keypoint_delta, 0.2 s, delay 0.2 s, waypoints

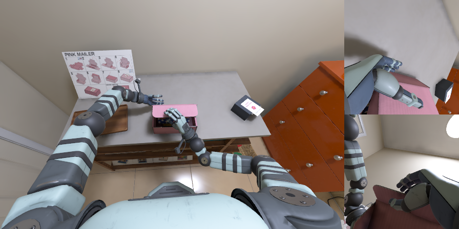R -24 492 325, -77 3 64, 0 -100 5, 28, tips 13 19 104, 17 59 105, 3 59 105, -10 60 102. L -64 588 509, 100 0 1, 0 -93 -36, 81, tips 12 11 103, 18 -87 105, 3 -89 105, -10 -90 102. Base. Head -4 56. Camera 1496, 0 83 56, 100 0 0

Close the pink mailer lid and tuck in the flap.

R500500500500489500500512499t500506500i500492500m500492500r500494500 L501499499499505503499496499t500500500i500498499m500500500r500500500 B500500500
